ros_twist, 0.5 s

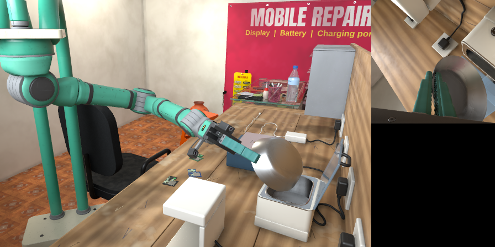R 522 541 182, 97 23 -6, -22 79 -57, 6. Camera 1073 165 487, -90 31 -32, 33 94 0

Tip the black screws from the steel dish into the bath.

twist: {linear: {x: 0.000, y: 0.000, z: 0.000}, angular: {x: 0.00, y: 0.00, z: 0.00}}
gripper: {position: 0.000}
